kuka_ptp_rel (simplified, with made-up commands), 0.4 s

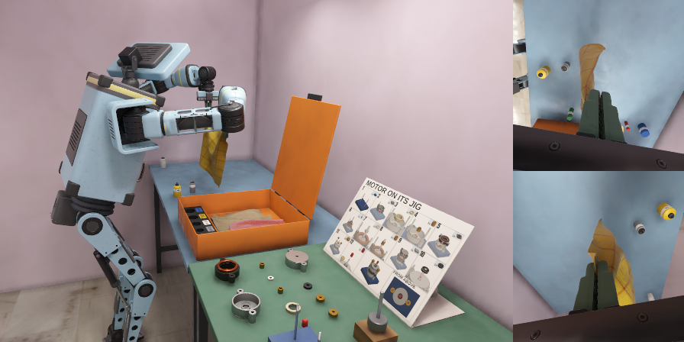R joints 116 30 -81 98 99 -84 -12, 493 -59 322, 7 29 -96, -99 15 -3, 2. L joints 131 33 -90 90 108 -99 -44, 503 155 390, 3 -4 -100, 97 -22 4, 3. Torso joints 461. Base. Camera -284 -1569 642, 52 81 -28, 85 -53 5

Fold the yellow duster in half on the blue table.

R: PTP_REL {A1 3.59, A2 -4.78, A3 -1.08, A4 -6.28, A5 2.43, A6 -9.01, A7 -6.78}
R: GRIP(0.0)
L: PTP_REL {A1 -2.83, A2 3.97, A3 -0.48, A4 4.08, A5 -0.13, A6 3.47, A7 8.74}
L: GRIP(4.4)
